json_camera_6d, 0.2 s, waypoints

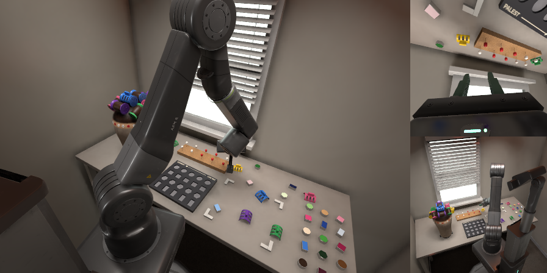R 109 54 863, 7 14 99, -100 0 7, 42. Base. Camera 672, 6 -83 -56
{"arm": {"position": [0.109, 0.054, 0.863], "rotation": [-0.011, 0.991, -0.136, -0.997, -0.001, 0.074], "gripper": 0.042}, "base": [0.000, 0.000, 0.000]}

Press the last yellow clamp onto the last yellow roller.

{"arm": {"position": [0.143, 0.078, 0.895], "rotation": [-0.107, 0.992, -0.066, -0.987, -0.097, 0.132], "gripper": 0.042}, "base": [0.000, 0.000, 0.000]}
